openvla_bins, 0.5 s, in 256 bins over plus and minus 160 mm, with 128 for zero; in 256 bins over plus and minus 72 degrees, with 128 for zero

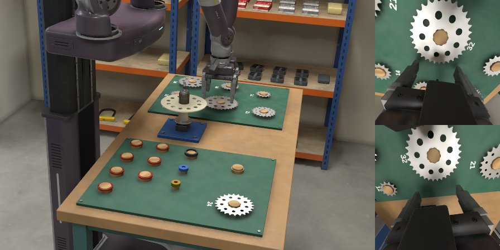R 109 -100 1945, -4 91 41, 99 10 -12, 89. L 130 -140 2092, -4 91 42, -99 -9 12, 90. Base. Camera 793, 4 -91 -42

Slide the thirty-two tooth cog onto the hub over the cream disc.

133 140 145 128 129 129 243 129 130 132 128 128 128 243 128 128 128
